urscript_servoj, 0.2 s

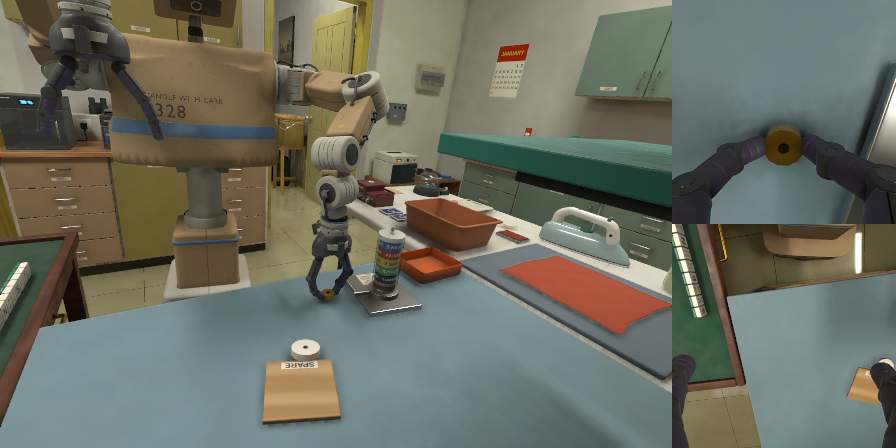R joints 135 -3 -125 68 -75 54 64, 436 -122 353, 0 0 -100, 0 100 0, 126, tips 0 -74 146, 0 74 147. L joints 91 21 -126 74 -55 10 68, 445 264 20, -1 0 -100, -22 98 0, 22, tips 0 19 145, 0 -19 146. Torso joints 557. Base. Camera 1049 39 425, -88 33 -35, 32 94 8
servoj([2.3487, -0.0488, -2.1894, 1.1882, -1.3046, 0.9390, 1.1151]) # right
rq_move(0) # right
set_thumb([0.000, -0.074, 0.146]) # right
set_index([0.000, 0.074, 0.147]) # right
servoj([1.5847, 0.3724, -2.2007, 1.2918, -0.9603, 0.1686, 1.1906]) # left
rq_move(210) # left
set_thumb([0.000, 0.019, 0.145]) # left
set_index([0.000, -0.019, 0.146]) # left
set_torso([0.557])
set_base([0.000, 0.000, 0.0000])

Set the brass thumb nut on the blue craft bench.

servoj([1.5840, 0.3813, -2.1936, 1.3033, -0.9585, 0.1554, 1.2086]) # left
rq_move(248) # left
set_thumb([0.000, 0.020, 0.145]) # left
set_index([0.000, -0.018, 0.146]) # left
set_base([0.000, 0.000, -0.0004])
